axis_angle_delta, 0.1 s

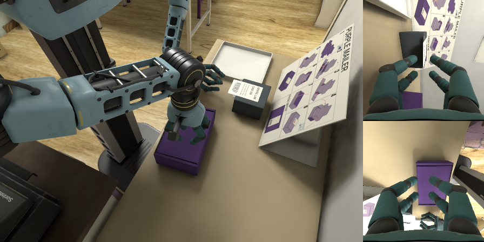R 435 -60 1016, 3 1 -100, -95 -30 -3, 20, tips 19 -18 131, 19 18 131, -19 18 131, -19 -18 131. L 347 262 881, 98 19 -11, 10 2 99, 24, tips 19 20 131, 19 -20 131, -19 -20 131, -19 20 131. Base. Camera 626 -309 1535, -36 43 -83, 80 59 -5

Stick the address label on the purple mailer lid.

right position: 0.0 0.0 0.0; gripper: 2.0; thumb: 0.0 -0.1 0.0; index: 0.0 0.0 0.0; middle: 0.0 0.1 0.0; ring: 0.0 0.0 0.0
left position: 1.6 0.5 -0.3; rotation: -0.08 0.97 0.23 0.1; gripper: 1.8; thumb: 0.0 -0.5 0.0; index: 0.0 0.5 0.0; middle: 0.0 0.5 0.0; ring: 0.0 -0.5 0.0
base: 0.0 0.0 0.0
